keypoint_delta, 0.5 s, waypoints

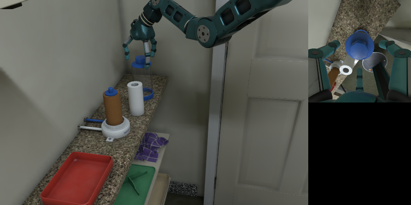R -69 426 1103, -8 99 9, 97 10 -20, 108, tips 0 -62 153, 54 31 153, -54 31 153. Base. Camera 608, -2 50 87, 100 5 0

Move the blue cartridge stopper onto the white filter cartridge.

R527488412448458508452508575t500498500i502501500m498501500 B500500500
